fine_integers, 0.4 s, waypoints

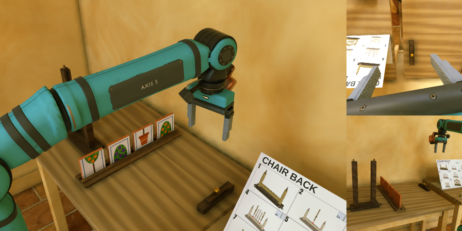R 565 -19 392, 0 0 -100, -29 96 0, 96. Camera 56 -557 911, 49 68 -55, 81 -59 0
56510,-1907,39179,4574,-31039,64,9601

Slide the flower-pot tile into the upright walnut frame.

57829,8227,33469,14443,-27910,-21,8502
